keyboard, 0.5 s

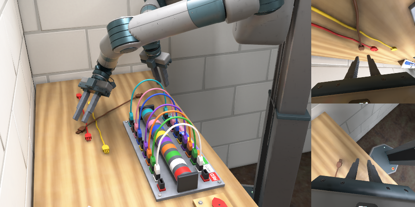R 26 611 1373, 22 92 31, 82 0 -58, 32. L -297 651 1123, -37 65 -67, 88 0 -48, 32. Base. Camera 710, 0 46 89, 100 1 0

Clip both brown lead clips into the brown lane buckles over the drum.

L> a1 f11 i1 e1
